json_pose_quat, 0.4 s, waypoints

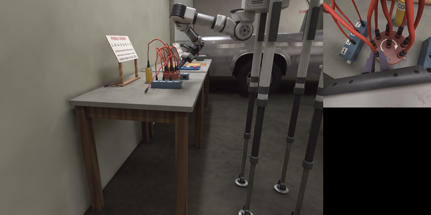R 626 -168 918, 59 36 -73, 53 -85 1, 13. Base. Camera 351 1302 1102, 26 -92 -31, -97 -26 -3
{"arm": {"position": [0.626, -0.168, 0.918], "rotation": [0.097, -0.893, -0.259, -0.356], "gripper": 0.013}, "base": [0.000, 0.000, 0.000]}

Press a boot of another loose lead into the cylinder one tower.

{"arm": {"position": [0.627, -0.167, 0.904], "rotation": [0.094, -0.896, -0.260, -0.349], "gripper": 0.000}, "base": [0.001, 0.000, 0.000]}
